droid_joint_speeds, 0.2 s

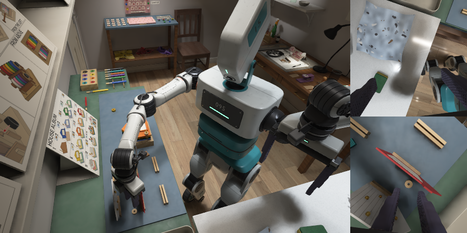R joints 88 1 -82 46 -97 95 -140, 587 -36 112, -1 0 -100, -7 100 0, 35. L joints 12 135 21 106 -36 102 -153, 287 334 403, 0 0 -100, 0 -100 0, 128. Torso joints 382. Base. Camera 767 374 912, -53 -54 -65, -73 68 3

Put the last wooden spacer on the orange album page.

[-0.27, 0.00, -0.12, -0.03, -0.11, -0.29, -0.02, 0.73, 0.00, 0.00, 0.00, 0.00, 0.00, 0.00, 0.00, 0.00, 0.000, 0.000, 0.000, 0.00]
